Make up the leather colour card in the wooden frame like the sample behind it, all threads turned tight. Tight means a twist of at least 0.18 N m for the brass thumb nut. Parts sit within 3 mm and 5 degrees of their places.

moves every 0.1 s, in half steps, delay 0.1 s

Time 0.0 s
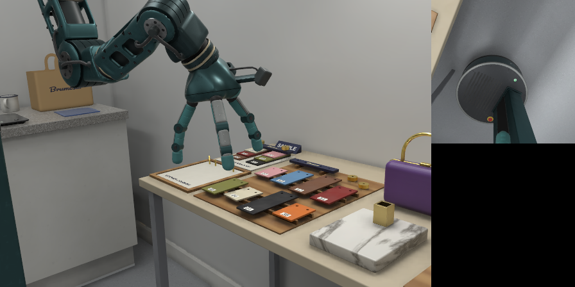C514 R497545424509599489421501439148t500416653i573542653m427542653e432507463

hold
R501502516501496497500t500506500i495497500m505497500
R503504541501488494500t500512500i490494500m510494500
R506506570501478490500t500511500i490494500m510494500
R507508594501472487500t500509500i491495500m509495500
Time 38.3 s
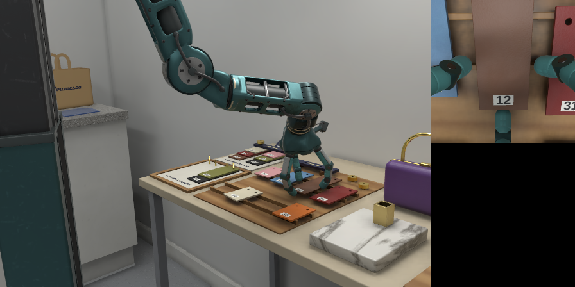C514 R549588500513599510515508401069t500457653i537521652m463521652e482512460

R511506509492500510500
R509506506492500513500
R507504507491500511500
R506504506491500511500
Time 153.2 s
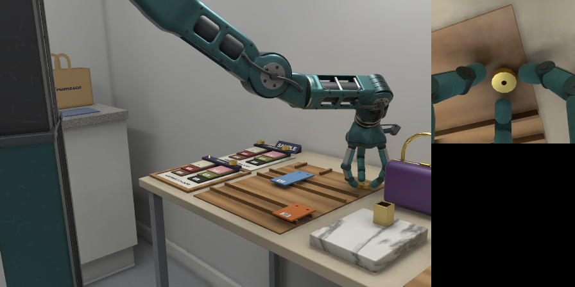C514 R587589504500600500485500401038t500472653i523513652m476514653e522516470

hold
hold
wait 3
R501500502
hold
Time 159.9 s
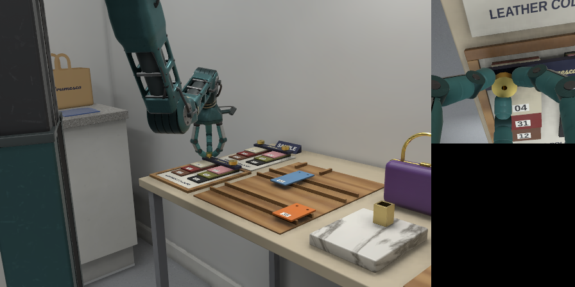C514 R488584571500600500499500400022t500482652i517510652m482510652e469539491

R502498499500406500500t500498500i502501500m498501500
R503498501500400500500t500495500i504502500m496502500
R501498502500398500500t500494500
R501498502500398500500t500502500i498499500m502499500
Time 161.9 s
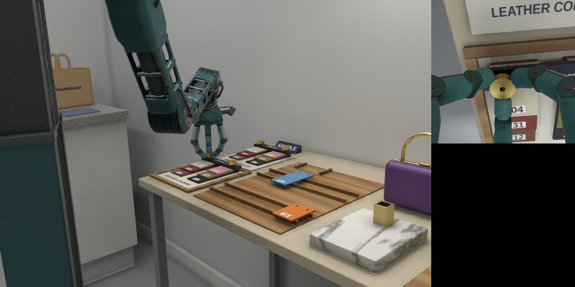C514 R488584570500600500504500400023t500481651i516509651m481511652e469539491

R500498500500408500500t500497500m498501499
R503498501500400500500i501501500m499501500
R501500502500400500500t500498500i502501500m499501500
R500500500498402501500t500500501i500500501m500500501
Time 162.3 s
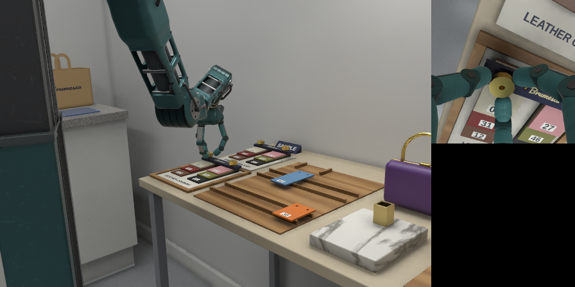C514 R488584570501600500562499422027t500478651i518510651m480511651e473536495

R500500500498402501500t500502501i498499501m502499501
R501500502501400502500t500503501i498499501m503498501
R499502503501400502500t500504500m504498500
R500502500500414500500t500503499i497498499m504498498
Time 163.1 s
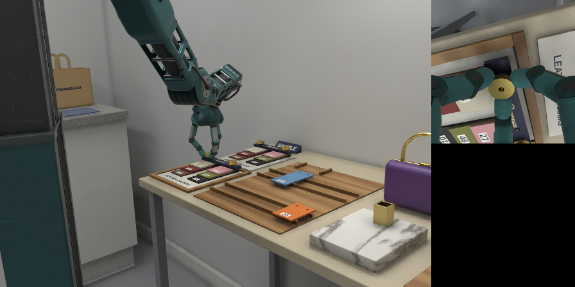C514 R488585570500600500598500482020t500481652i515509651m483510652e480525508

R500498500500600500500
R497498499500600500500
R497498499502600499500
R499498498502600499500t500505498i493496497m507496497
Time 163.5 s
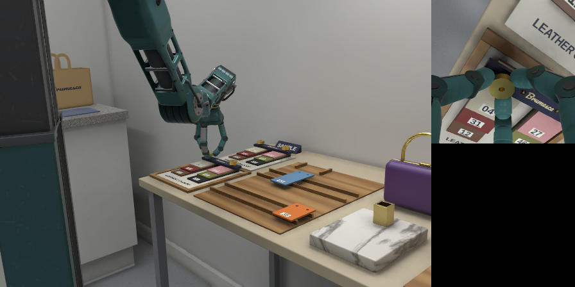C514 R488585570500600499562499421020t500481651i515509651m483510652e475534497

R497498499502600499500t500502499i498499499m503498499
R497498499500586500500t500499500i501500500m499500500
R498498501500518500500t500499500m499501500
R498498501500448500500t500498500i501501500m498501500
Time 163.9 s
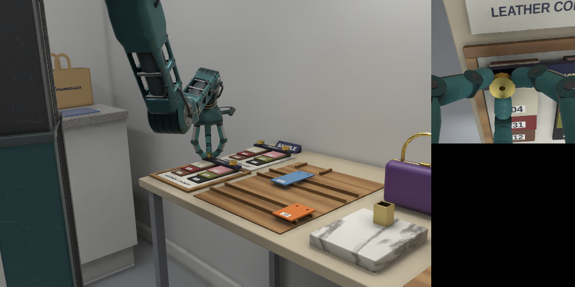C514 R488584570500600500504500400023t500480652i517510652m482510652e469539491

R500498500500408500500t500497500m498501500
R502498499500400500500t500497500i502501499
R501498502500400500500i503502500m498501500
R501500502500400500500t500502501i499499501m502499501
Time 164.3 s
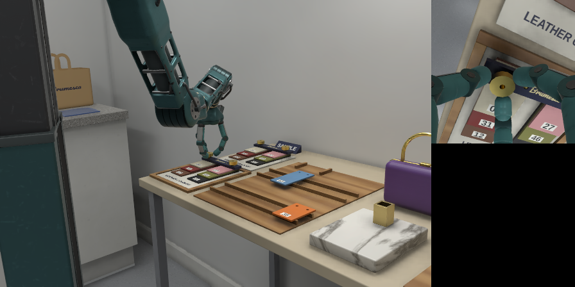C514 R488584570501600500562500422027t500477652i518510651m480511652e473536495

R501500502500400500500t500503500m503498500
R500502500498400501500t500504500m504498500
R500502500498402501500i497498498m504498498
R501502502501414502500t500505498i494496497m507496497
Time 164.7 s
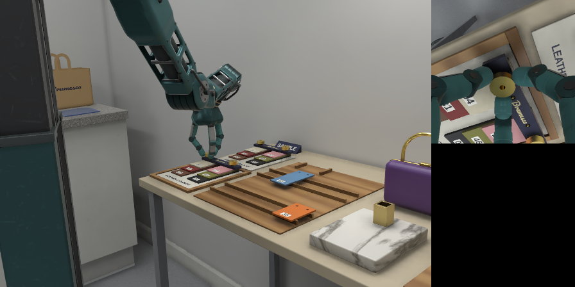C514 R488584570501600500598499483023t500480652i517510653m482510653e479528505

R499500503501480502500t500508497i490494495m510494495
R500500500500554500500t500506497i493496496m508496496
R500498500500592500500t500504498i496498498m506497497
R500498500500600500500t500505498i495497498m507496497
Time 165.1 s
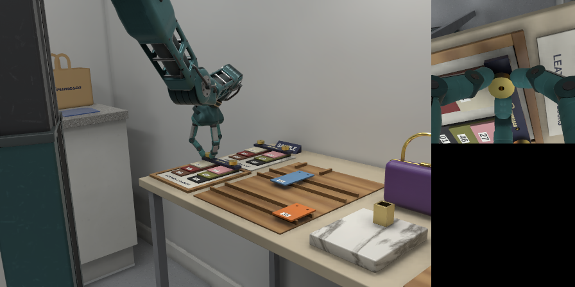C514 R488585570500600500598500481020t500481652i515509651m484509652e480525508

R500500500500600500500i495497498m506496498
R498500501502600499500
R497500499502600499500t500506497i494496497m507495496
R499498498500600500500t500505498i495497498m506496497
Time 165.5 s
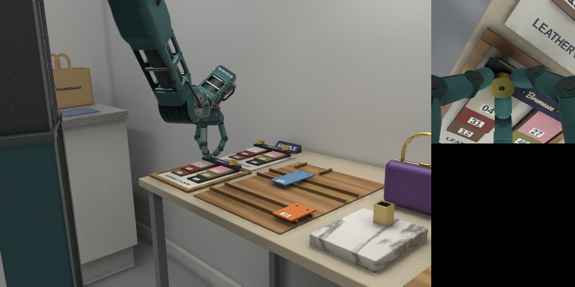C514 R488585570500600500562500421021t500481652i515509652m484509652e475535497

R497500499500600500500t500501499i498499499m502499499
R498500501502592499500t500499500i501500500m499500500
R498498501502558499500t500499500i501501500m499501500
R498498501500524500500t500498500i501501500m498501500
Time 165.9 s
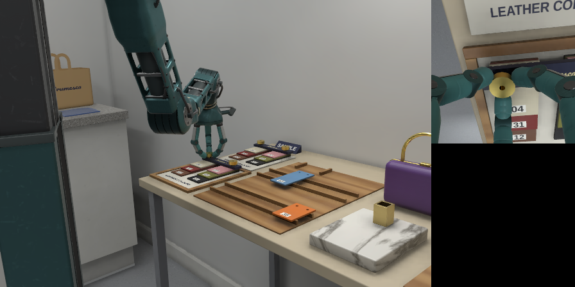C514 R488585570500600500499500400023t500480652i517510652m483510652e469539491

Rt500497500i502501500m498501500
Rt500497500i502501499m497502500
R499502498500496500500m498501500
R501500497500466500500t500499500i502501500m498501500
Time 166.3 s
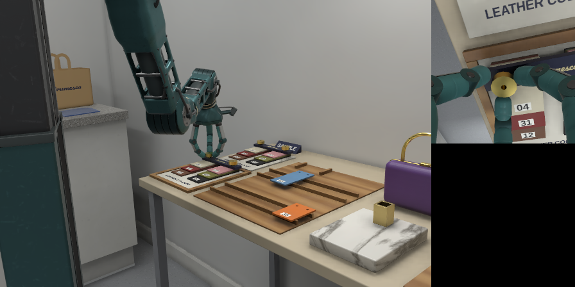C514 R488584570500600500494500400029t500477652i519511652m480511652e468539491

R502498499499430498500t500499500i502501501
R503498501500406500500i502501501
R501500502500400500500
R501498502500400500500i501501500
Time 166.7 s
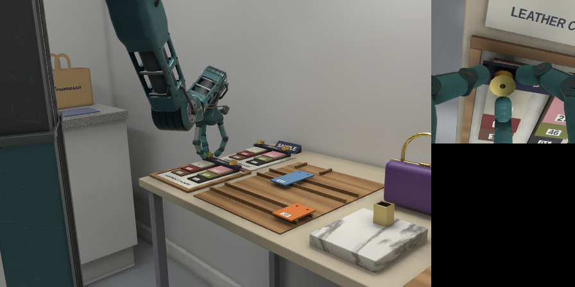C514 R488584570500600500544500410032t500476652i521512652m479512652e471538493

R501498502500400500500i499499500m501499500
R501500502501400502500t500504500i496498500m504498500
R501502502499402503500
R501502502498402501500i496498500m504498500
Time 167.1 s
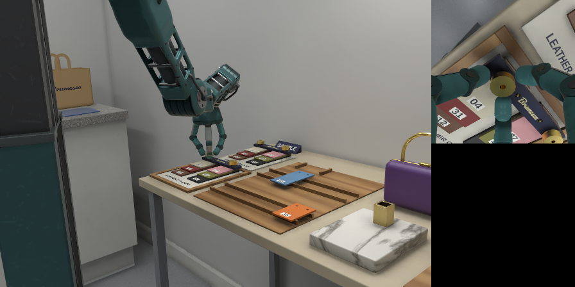C514 R488584570500600500592500462028t500478652i519511652m481511652e477531501

R499500503500406500500t500499500i499500500m501500500
R498500501500464500500t500503499i496498498m504497498
R500500500500540500500t500506498i492495496m508495496
R501500497500588500500t500508497i490494495m511494495
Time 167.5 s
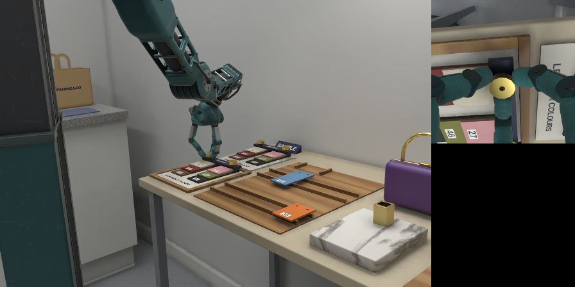C514 R488585571500600500600500502022t500480651i516509652m483510652e480522511

R499498498500600500500t500504499i495497498m507496497
R499498498500600500500t500505498i495497497m507496496
R500500500502600499500i494496497m508495496
R498500501502600499500t500507497i492496496m509494495
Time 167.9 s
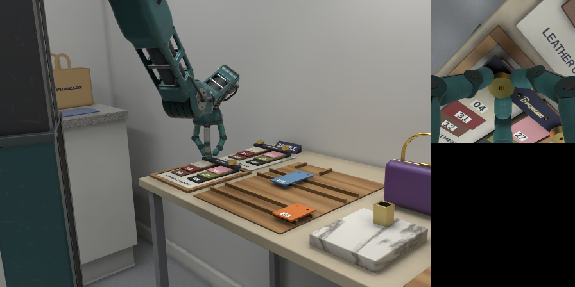C514 R488585570500600499577500436021t500480652i515509651m483510652e477532500

R497498499502600499500t500505498i494496497m508495496
R498498501500600500500t500502500i497498499m503498499
R498498501500594500500t500499500i501500500m499500500
R498498501502534499500t500499500
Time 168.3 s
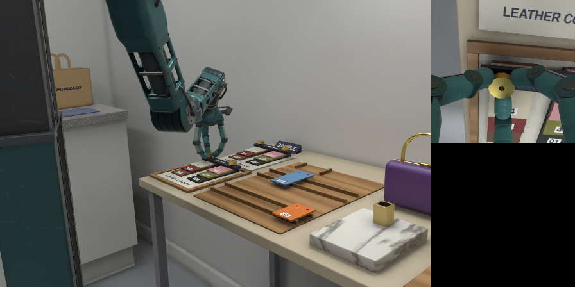C514 R488585570499600499516500401021t500480652i515509651m483510652e471538492

R498498501502458499500t500498500i501501500m499501500
R500498500499414498500t500497500i501501499m498501499
R503498501500402500500m498501500
R501500502500400500500i501501499
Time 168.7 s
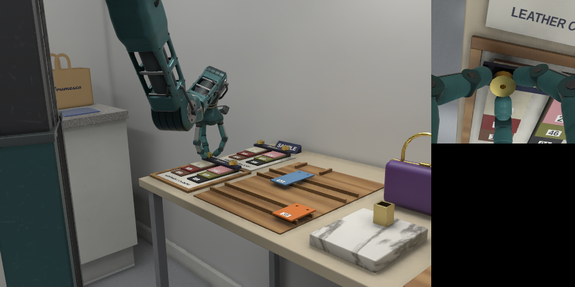C514 R488584570501600500543500410026t500478652i518510651m481511652e471538493

R501500502500400500500t500500501i501501501m500500501
R501500502498400501500t500503501i499499502m503498501
R501500502498400501500t500504500
R501500502500400500500t500501500i499500500m502499500
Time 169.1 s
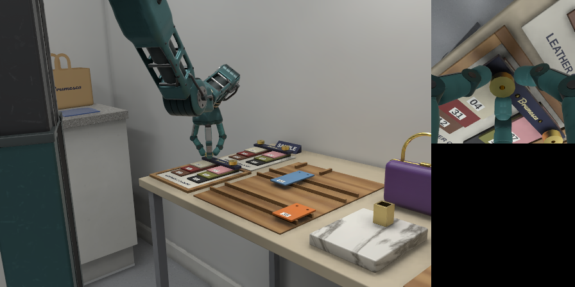C514 R488584570500600500592500462026t500479653i518511652m482511653e477531502

R500502500500406500500t500505498i495497497m506497497
R500500500500466500500t500508497i491495496m510494495
R501500502500542500500t500509496i490494495m511493494
R500500500500588500500t500505498i495497498m507496497
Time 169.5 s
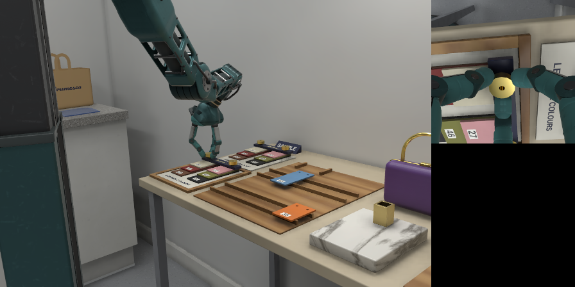C514 R488585570501600500600499501020t500481652i515509651m483510652e480523510

R500498500501598502500m508495497
R500500500501600502500
R500500500502600499500m507496497
R497500499502600499500t500506498i494497497m508495496
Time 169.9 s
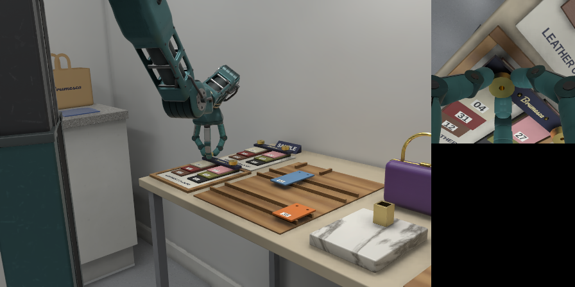C514 R488585570500600500577500436021t500481652i515509651m483510652e477532500

R497500499500600500500m507496496
R498500501500600500500t500502499i498499499m503498499
R498500501500594500500t500499500i501500500m499500500
R498498501502534499500t500498500m499501500
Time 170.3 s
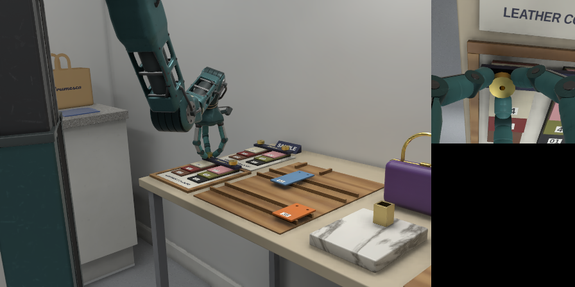C514 R488585570500600500516500401021t500481652i516509652m483510653e471538492

R498498501500458500500t500498500i501501500m499501500
R500498500499412498500t500497500i501501500m498501500
R503498501500402500500t500496500i502501499m497502500
R501500502500400500500i502501499
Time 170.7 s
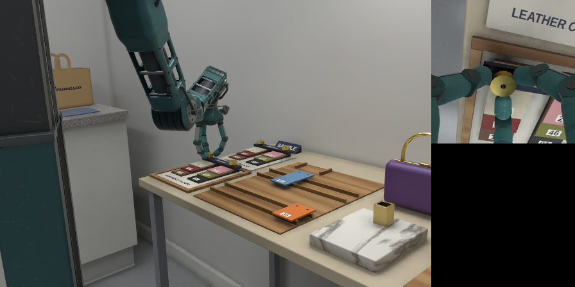C514 R488584570501600500544500410027t500478652i518510652m481511653e471538493

R501500502500400500500t500502500i500500501m502499500
R500500500500400500500t500505500i498499501m504497500
R500500500498400501500
R500502500498400501500t500501500i498499499m503498499
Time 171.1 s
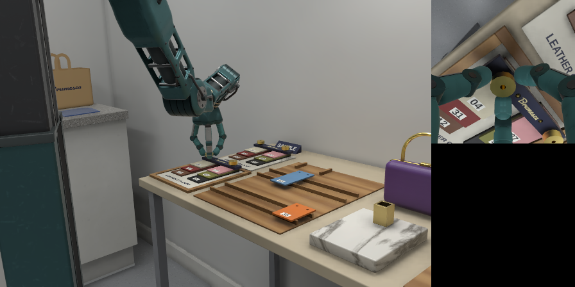C514 R488584570501600500592500462025t500479652i518511652m482510653e477531501

R501502502500406500500t500504498i494496497m507496497
R501500502500466500500t500508497i490494496m511494495
R499500503500542500500i490494495m511493494
R501500502500588500500t500507497
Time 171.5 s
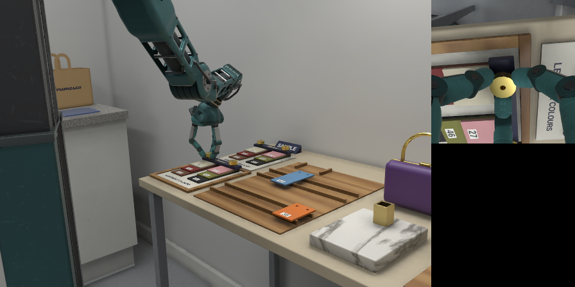C514 R488585570500600499600500502020t500481652i516509651m484509652e480522511

R500498500502600499500
R500498500502600499500
R500500500502600499500i491495496
R500500500500600500500
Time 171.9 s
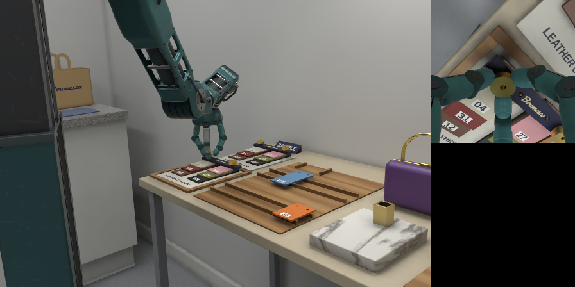C514 R488585570500600499577499436020t500481652i516509651m484509652e477532500

R500498500500600500500t500506498i492496497m509495496
R500498500502598499500t500502499i497498498m504498498
R500500500502596499500t500499500i500500499m499500500
R500500500502568499500t500499500i501501500
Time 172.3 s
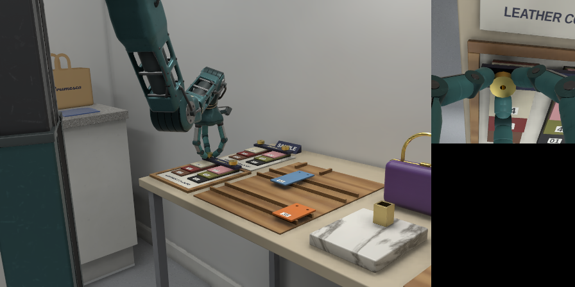C514 R488585570500600500516500401021t500481652i516509652m483510652e470538492

Rt500498500i501501500m499501500
R499500498500506500500t500498500i502501500m498501500
Rt500497500i503502500m497502500
hold
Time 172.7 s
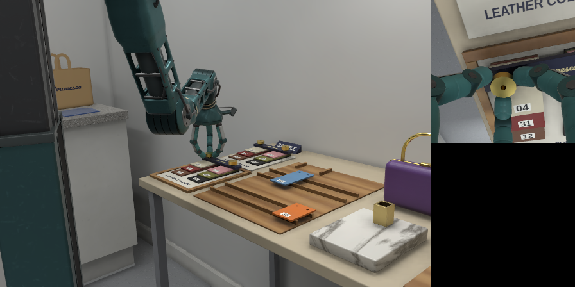C514 R488585570500600500494500400026t500478652i518510652m481511653e468540490

Rt500498500m498501500
R500500500t500498500i502501501m498501500
R500500500500484500500
R500498500498448501500
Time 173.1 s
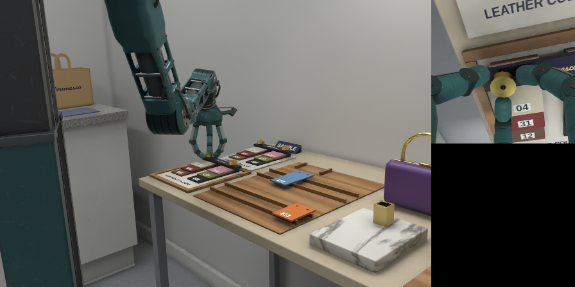C514 R488585570500600500495500400032t500476652i521512652m479512653e468540490

R502498499498416501500
R502496499500402500500
R501498502501400502500
R501498502501400502500
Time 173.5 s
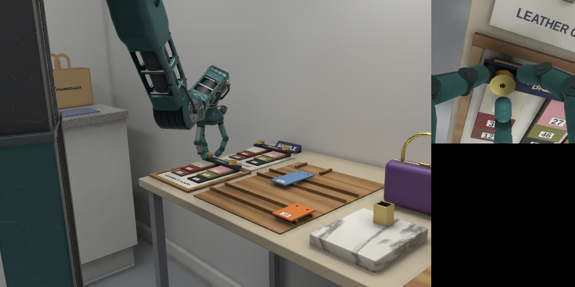C514 R488584570500600500552499415033t500475652i521512653m478513653e472537494

R501500502500402500500t500504500i496498500m504498500
R501502502500402500500i495497500m505497500
R501502502500400500500t500504501
R501500502500400500500t500501500i498499499m502499499
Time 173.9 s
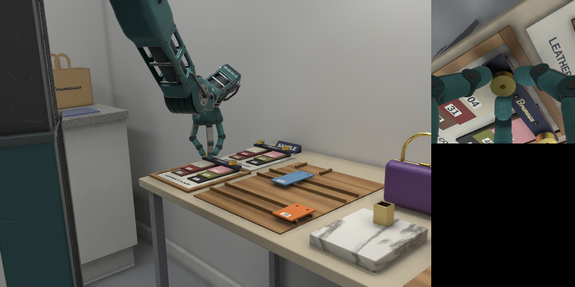C514 R488584570500600500595500470026t500478652i518510653m481511653e478530503

R498500501500430500500t500504498i494497497m506497497
R498500501500504500500t500508496i490495495m509495495
R500500500500568500500t500507497m510494496
R502500499500596500500t500504499i494496498m508496497
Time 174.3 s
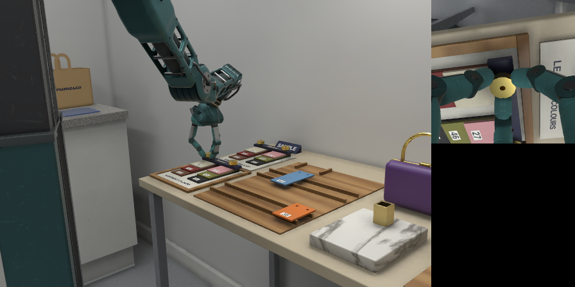C514 R488585570501600500600499494021t500481651i515509651m483510652e480523510

R502500499501600502500t500504499i493496497
R500500500500600500500t500506498i492495496m508495496
R499500498500600500500t500507497i491495495m510494495
R499500498502600499500i490495495
